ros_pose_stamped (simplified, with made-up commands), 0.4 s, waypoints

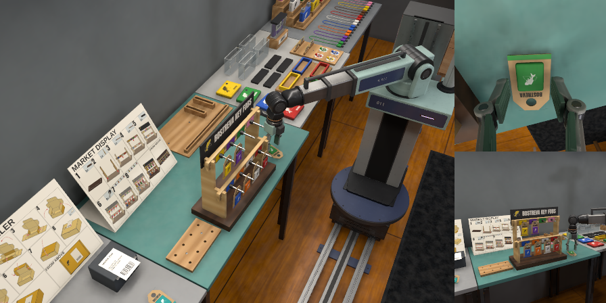R 533 -419 842, 0 0 -100, -95 32 0, 48. Base. Camera 1893 95 2148, -64 -35 -68, -48 88 0
pose: {position: {x: 0.5325, y: -0.4186, z: 0.8418}, orientation: {x: 0.583, y: -0.812, z: -0.001, w: 0.002}}
gripper: {position: 0.0482}
base: {forward: 0.0000, left: 0.0000, turn_left: 0.000}

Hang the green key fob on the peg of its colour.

pose: {position: {x: 0.5323, y: -0.4193, z: 0.8231}, orientation: {x: 0.582, y: -0.813, z: 0.000, w: 0.001}}
base: {forward: 0.0003, left: 0.0000, turn_left: 0.000}
